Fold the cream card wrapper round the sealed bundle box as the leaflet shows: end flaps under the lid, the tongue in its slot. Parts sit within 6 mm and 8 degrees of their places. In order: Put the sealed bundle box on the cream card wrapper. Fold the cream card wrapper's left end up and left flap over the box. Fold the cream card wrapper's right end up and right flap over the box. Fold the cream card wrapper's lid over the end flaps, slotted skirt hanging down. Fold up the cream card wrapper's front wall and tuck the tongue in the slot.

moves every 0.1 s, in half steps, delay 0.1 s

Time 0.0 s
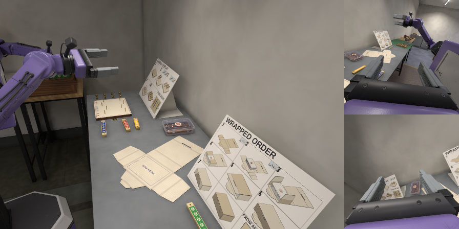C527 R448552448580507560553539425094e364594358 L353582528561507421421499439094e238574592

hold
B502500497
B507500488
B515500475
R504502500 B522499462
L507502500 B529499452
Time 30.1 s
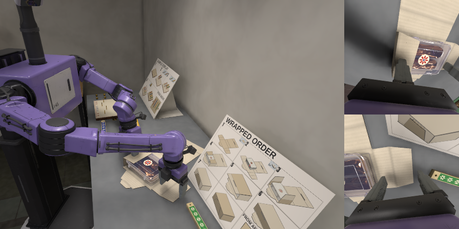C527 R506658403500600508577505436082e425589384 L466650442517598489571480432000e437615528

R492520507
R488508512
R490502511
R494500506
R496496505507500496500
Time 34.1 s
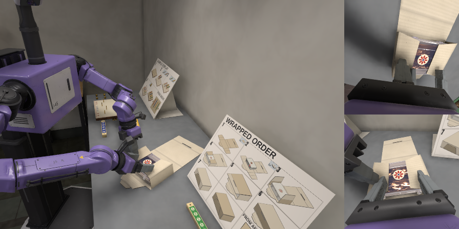C527 R477648428558554561573499432083e378597350 L465649443517598490571481432000e437615527

R506514494 L540488581515490503500
R509512492499502505500 L546502594515488503500
R510512489 L547508596515488505500
L547508596514488504500
R506514494 L547514593514488504500
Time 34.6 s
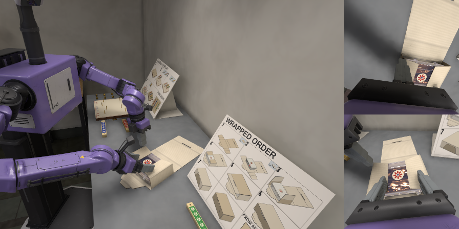C527 R478648428558555561573499432082e378597350 L473647460515599502576490435000e440610537

R502520496 L552538585514490504500
R502526499 L553560571511494507500
R502528499 L541556546
L524534521
R501528497
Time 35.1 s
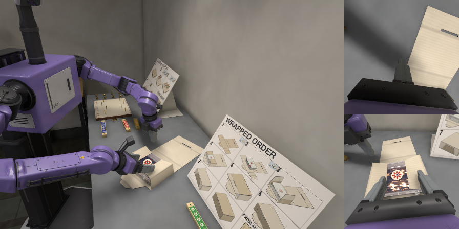C527 R478648427558554561573497432082e378597350 L484655477511599511580498440000e440610546

hold
hold
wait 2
L505504497
L507506496
hold
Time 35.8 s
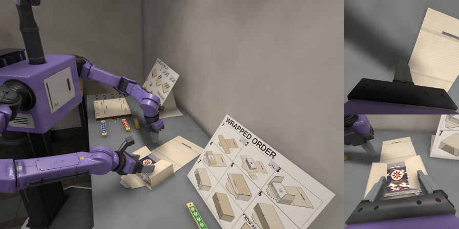C527 R478648427559553561573497432082e378597350 L485656478511599511580498440000e440611546

hold
hold
L511520503
L516534504
L518536503
L514526496
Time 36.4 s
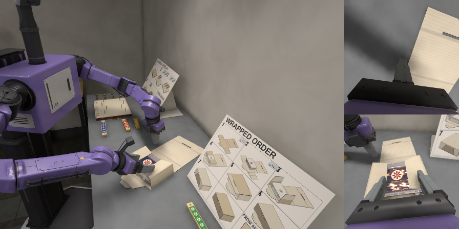C527 R478648427559553561573497432082e378597350 L486659478511599511580498440000e440612545

L515514489
L515508486
L515506486
L513504490
L509500492495502496500
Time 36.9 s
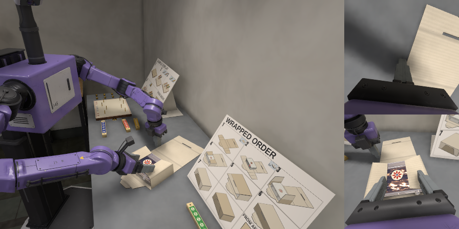C527 R478648427559553561573497432082e378597350 L488661478510599512580499440000e440612542

L509494495489502490500
L506488494480506482500
L506480494475512477500
L505476493474522476500e475538556
L504472491477530476500
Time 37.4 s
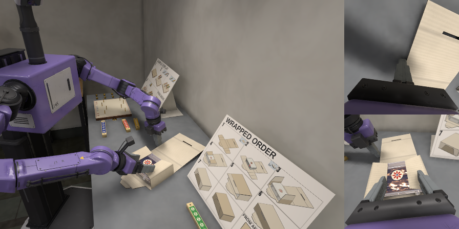C527 R478648427559553561573497432082e378597350 L489659477519598502577486438000e438616548

L503472489483536480500
L502470487492540482500
L495464484497542483500
L490456483498540485500
L490454483502540483500
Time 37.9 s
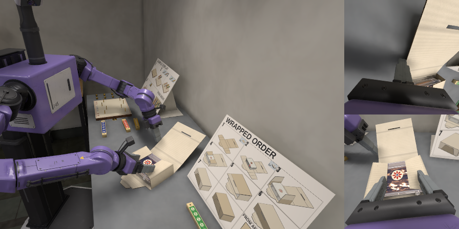C527 R479648427559553560573497431082e378597350 L489653475532593484554468422000e434619557

L493456483504542484500
L497454488509544483500
L500446488512544484500
L499434487514544485500
L497424483515544486500
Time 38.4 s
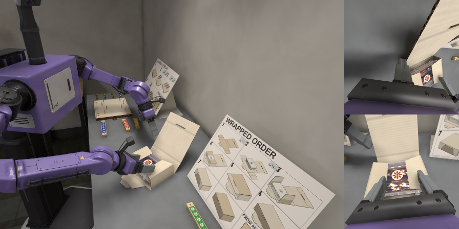C527 R479648427560553560572497431082e378597350 L486643473537590477523467408000e436614561

L490416476518544487500
L484414468518542487500e525442479
L470420457519542489500
L461428449517542490500
L453442439517544490500
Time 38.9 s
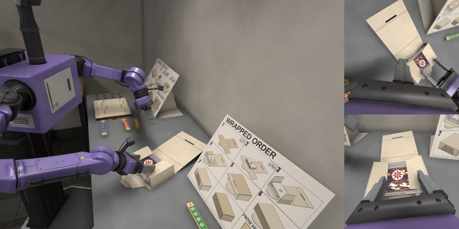C527 R479648427560553560572497431082e378597350 L482624468538589476488479403000e441602558

L448454435517544490500
L449464433517542490500
L455470436517540490500
L472482456512528493500
L490492478
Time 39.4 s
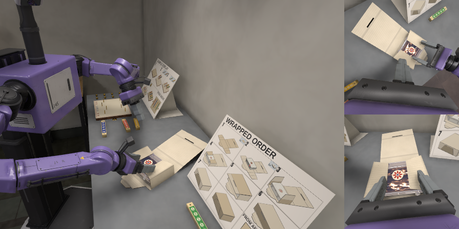C527 R479648427560553560572497431082e378597350 L471613454538589476456495410000e445590547

hold
hold
L509508504497496502500
L513516511492490502500
L524528525486482504500
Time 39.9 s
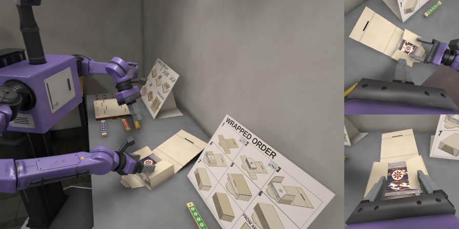C527 R479648427560553560572497431082e378597350 L469612452538589476451497413000e445589545

L533538536480476505500
L541546546475470505500
L543550549474468506500
L544552551474468506500
L542552552472466507500e463574556
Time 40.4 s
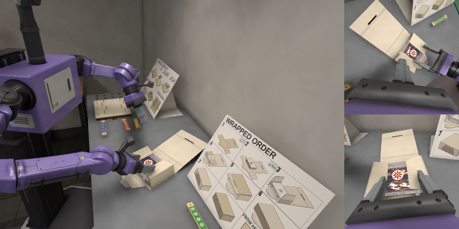C527 R479648427560553560572497431082e378597350 L476620460540586469468481407000e442600556

L542552552472466507500
L542552552474466506500
L544552551474468506500
L544552551474466506500
L544552551474466506500
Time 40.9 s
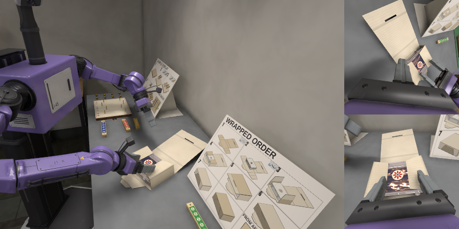C527 R479648427559553560573497431082e378597350 L484631472544581461493460409000e433615568

L542552552474466506500
L542552552473466504500e456524544
L542552552473466504500e463506547
L544550551474468506500e470494548
L544550548474470506500e473492541
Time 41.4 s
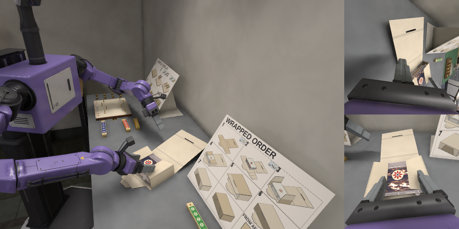C527 R479648427559553560573497431082e378597350 L494642484551574457518441421000e423622577

Re505512504 L544552539474474503500e476498530
L542556529477480500500
L542554512482488497500
L542548496488494495500
L540532481494500494500
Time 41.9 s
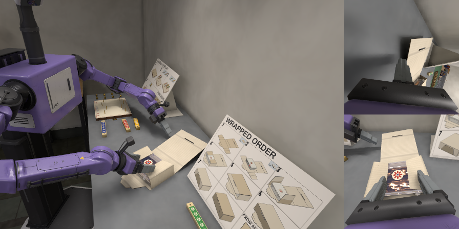C527 R479648427559553560573497431082e378598350 L503653492558567453533428438000e418623583

L538516473499502494500
L528498472503506494500
L516482477508508493500
L503462482513514490500
L493446481516520488500
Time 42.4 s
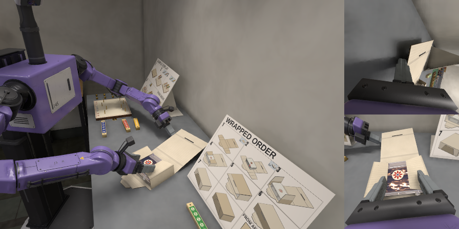C527 R479648427559553561573497431082e378598350 L509656488560564451528426438000e421625577

L485434479521526485500
L481428476524528486500
L477428472529530486500
L473432470530530487500
L469436467531530489500
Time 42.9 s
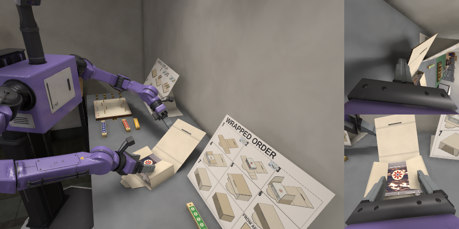C527 R479648428559553560573497431082e378598350 L505642484558565451508436424000e426617579

L465438465532530491500
L464442463532530491500e534454478
L462446459533530492500
L458452455534530494500
L452454449535528496500
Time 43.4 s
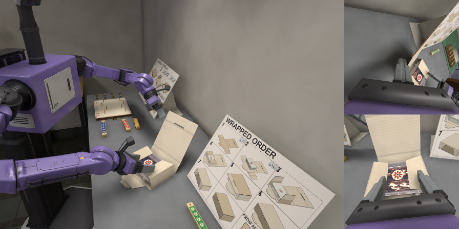C527 R479648428559553560573497431082e378598350 L497628477553572455484456412000e433606576

L443458443534528499500
L436460438533528501500
L430462432534528506500
L428466429534528506500
L434470427531528505500
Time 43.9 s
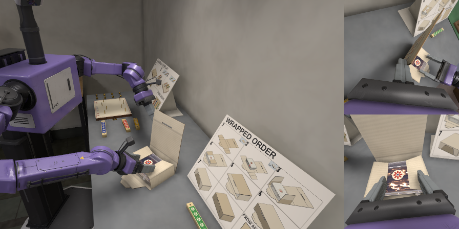C527 R479648428559553560572497431082e378598350 L484618465545582464464480409000e441592564

L442474432528526504500
L458480448521522504500
L473486465514516504500
L489494481
L497498490
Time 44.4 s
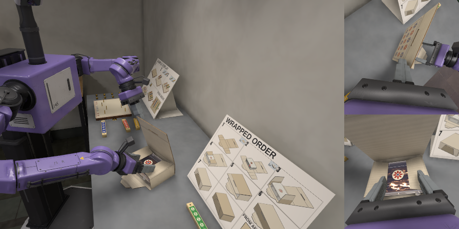C527 R479648428559553561573497431082e378598350 L471613453537589474448497415000e445580549

hold
hold
L497520483503516494540
L490538471506530487540
R499524498 L483552455506538478540
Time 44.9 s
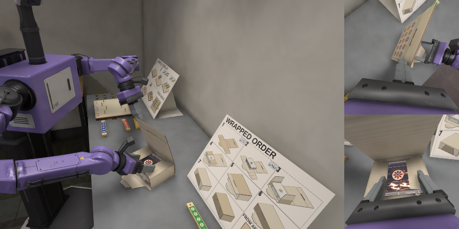C527 R479648428559553560573497431082e378598350 L470614451537589473443499418018e445581547

R498520497 L481550448502534476516
R498506497 L485540455496524477500
R498490497 L495526471490512483500
R498474497 L499514487491504489500
R496460493499502505500 L500508496
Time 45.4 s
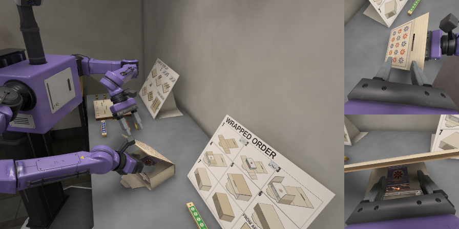C527 R478647427558555561573499431082e378598350 L466622442544582465429509431049e445585545

R483468482499510514500 L499508498e500512500
R466480469500520523500 L496512498
R450494450500526532500 L493520492500500500500
R440500433499526538500 L488526488
R435510420500524539500 L484534484
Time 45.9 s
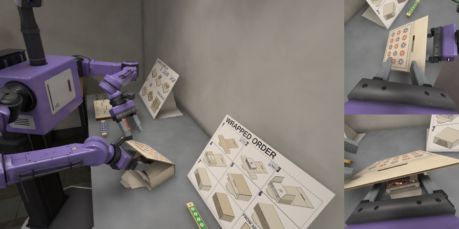C527 R473641422556562555565508425082e372593348 L466624441546581463429509431049e445588545

R433516417501522541500 L483542482
R441518430501526537500 L480552482
R452518449499532533500 L481560483
R466518469499538531500 L483562487
R477518481498538529500 L487558489
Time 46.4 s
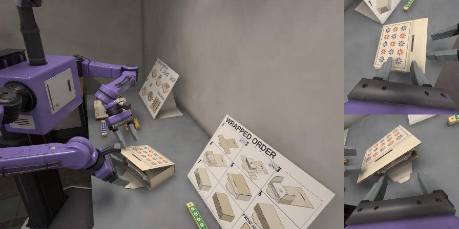C527 R459644407547576545544524413082e360586346 L462634437547580463429509430049e445592542

R486516487498538529500 L490550492
R490516492498538529500 L494546494
R493516495498538529500 L499542498504500495500
R494516497498538529500 L501542502508500490500
R495516499498538529500 L501536502514500485500
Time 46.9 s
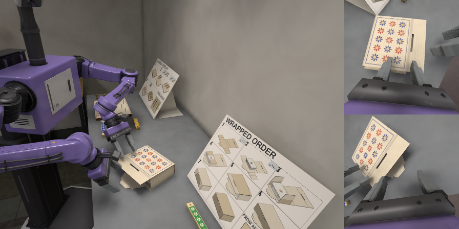C527 R456648404539586531510529405082e362587346 L460645436547580463429510430050e444598539

R497516499498540529500 L501536502521500481500
R500518500498538529500 L502542503528500477500e495486445
R503518501498538529500 L502546503536500474500
R504518502498538529500 L505538501536500470500
R504518502498538529500e546524510 L506538503534500471500
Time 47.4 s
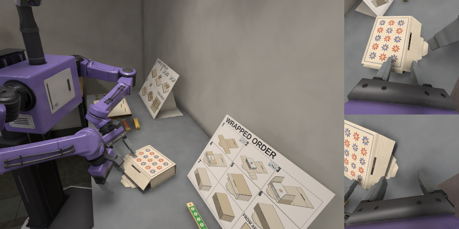C527 R454651404527594520475527407082e370589347 L460649436560575474432532434050e444593531

R506518503498538529500 L509538504532498475500
R506518503498538529500 L510538506531498477500
R507518505498538529500 L510538506526498480500
R506518506498538529500 L510538506521500485500
R507518505498538529500 L510538506516500491500
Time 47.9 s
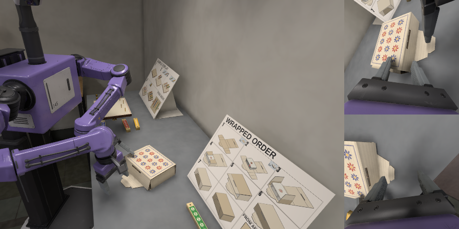C527 R454654405511599513444517419082e380594350 L460651436579561492445563445052e440586514

R507516505497536527500 L510536506511500496500
R508512502498524520500 L510534506505500501500
R505508501499512510500
hold
hold
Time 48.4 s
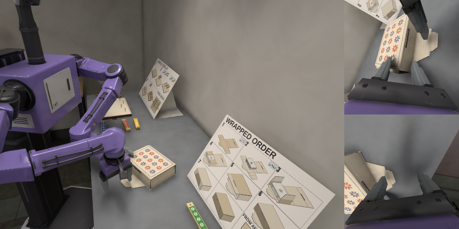C527 R455657406497599511425505434082e388596353 L460653436585552498453574452053e437584507

hold
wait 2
R509506499
R511506498
R512508497
hold
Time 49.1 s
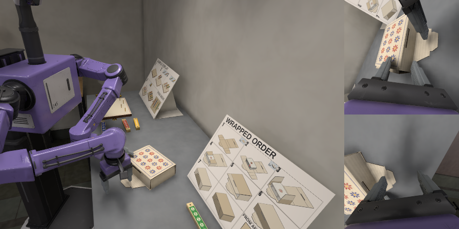C527 R455657406497599511425505434082e388596353 L460653436585552498453574452053e437584507

hold
hold
R505508501493502500460
R507512505486504496460
R507516508483504494460
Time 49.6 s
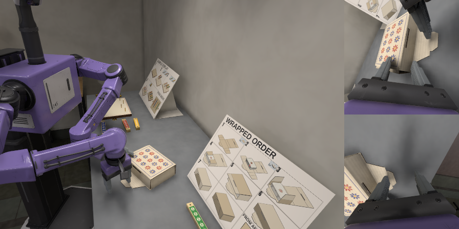C527 R455658406497600509425504434052e389596353 L460653436585552498453574452053e437584507

R507518508483504494460
R508524507486504496473
R510528506
R514524508
R518514510
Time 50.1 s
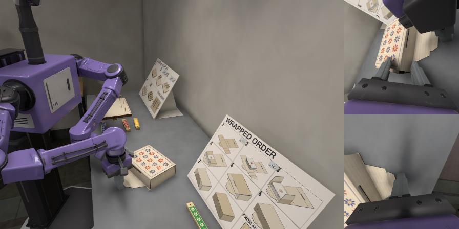C527 R456662407501600498423500437000e392597355 L460653436585552498453574452053e437584507

R520506511
R517504509503500501500
R512500505507500505500
R512498505513500511500
R512496505518500515500 L506530503
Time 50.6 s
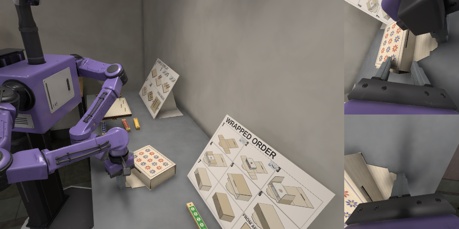C527 R457662409499600500423500436000e394598356 L460653436585552498453574452053e437584507

R512496505522498517500
R512496505523490516500
R512496505523484516500
R513486506520486514500
R512476509516494512500
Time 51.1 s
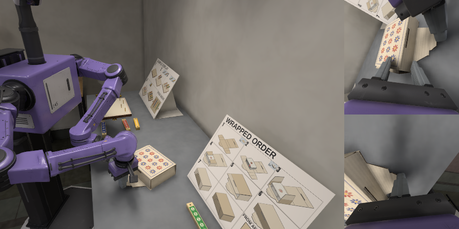C527 R458660409485598515427499432000e396598357 L460653436585552498453574452053e437584507

R516478512513500511500
R517488513513502511500
R520500514513500511500
R520506514513500511500
hold
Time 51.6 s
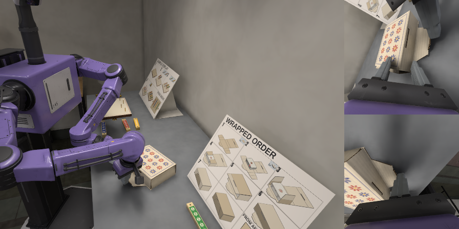C527 R460657411476594524428500431000e399598359 L460653436585552498453574452053e437584507

hold
hold
R505506497
R504510495
R505514497
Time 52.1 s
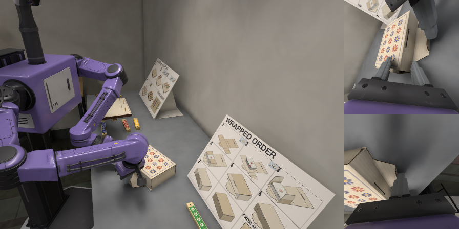C527 R461657412474593527428500431000e401598360 L460653436585552498453574452053e437584507

R506516499
R510512501505498497500
R511504503509498492500
R512494505514500487500
R512484505514500485500
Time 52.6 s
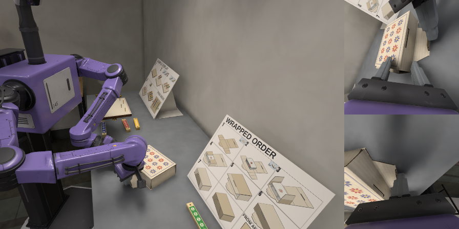C527 R461658412477593530428505430000e400599359 L460653436585552498453574452053e437584507

R516478507516500484500
R519476512516500484500e481508491
R522478515515500486500
R523482516514500487500
R523488516
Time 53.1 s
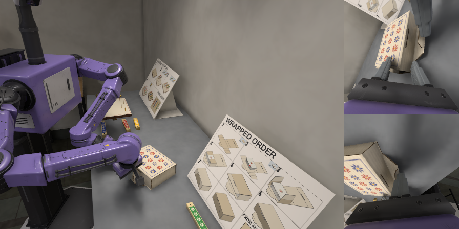C527 R463653414488591540430520432000e395600357 L460653436585552498453574452053e437584507

R522492515
R522498515498500504500
R521504513493500508500
R517506509493500508500
R512506505494500506500
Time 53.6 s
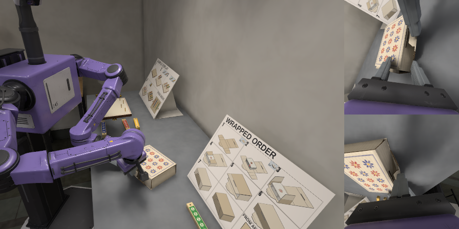C527 R466651417488591540430520432000e398600358 L460653436585552498453574452053e437584507

R508508502
hold
hold
hold
R509510504497500506500
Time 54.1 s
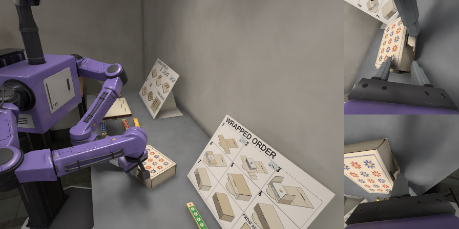C527 R467651417486592538429518432000e400600360 L460653436585552498453574452053e437584507

R512512505493498511500
R512512505492498510500
hold
hold
hold
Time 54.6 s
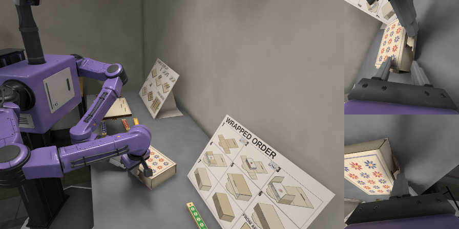C527 R467650418482592534429512431000e403599362 L460653436585552498453574452053e437584507

R509514504499500505500
R512512505495500507500
R513510506493500508500
R513512506
R512512505502500499500
R509510504511500491500
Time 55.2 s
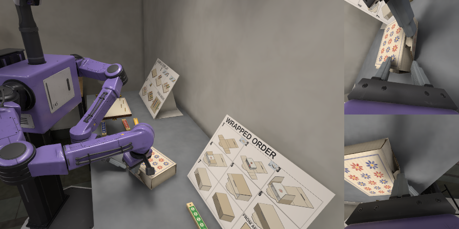C527 R468650419479593531429507430000e406598364 L460653436585552498453574452053e437584507

R509510504521500481500
R512508505528500472500
R509508504532500467500
R508510502534500466500
R507510500534500466500 L504530502496498514500
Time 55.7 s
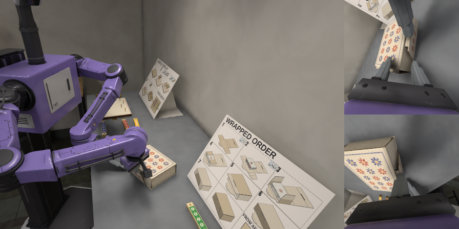C527 R469650420493589545431528433000e398601359 L460653436585552498453574452053e437584507

R507510500535500468500
R504510500535500468500
R504510500534500466500
R504510500534500466500
R507510500532500467500
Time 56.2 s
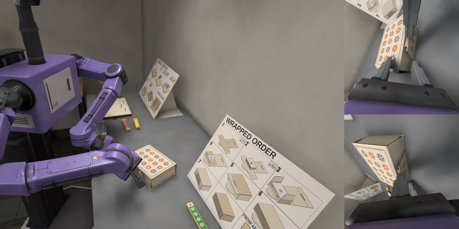C527 R469650420515573566444561445000e384604353 L460653436585553498453574452053e437584507

R508510502532500467500e464502491
R511510503531500470500e475500494
R511510503525500476500 L504530502495500512507
R512510505518500483500
hold
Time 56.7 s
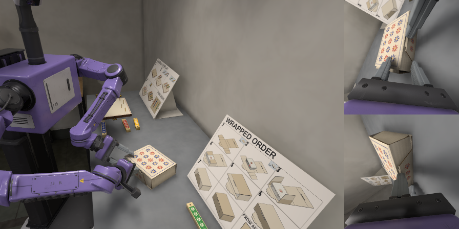C527 R470650420530549582462585463000e376604351 L460653436585552498453575453053e437584507

R508510502505500497500
hold
hold
hold
hold
hold
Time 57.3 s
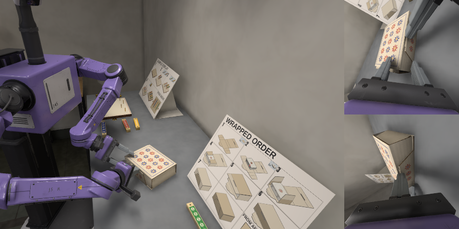C527 R470650421532544584466588467000e375605351 L460653436585552498453575453054e437584507

R504504491494500506500 L504508502496498514514
R500498479490500511500 L501484502496498514506
R492486467482500520500 L493462500493500511500
R488480456476500523500 L478452501493498508500
R510486446472498512500 L466466513495494515500
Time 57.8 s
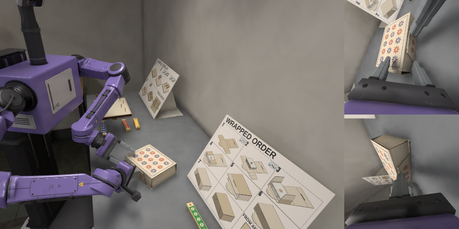C527 R470649417528552580460583461000e375603350 L460649436582557498450571451060e438582509

R540498437471494494500 L467488524499488522500
R563512433471490482500 L474506531500484528500
R571514431473490478500 L475512533501484530500
R569514432475490477500 L472510535501482530500
R569510439472490477500 L474510534498484529500
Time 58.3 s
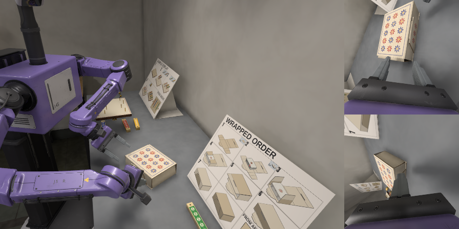C527 R480649402529566569467575442000e381601351 L453647442571571504443561445060e440580514

R564510472470488480500 L490512531490488531500
R559508510468488484500 L514514529482494533500
R555508539467486487500 L529516529475496536500
R554504549468486489500 L533516529473498537500
R554504549468486489500 L531516526472498535500
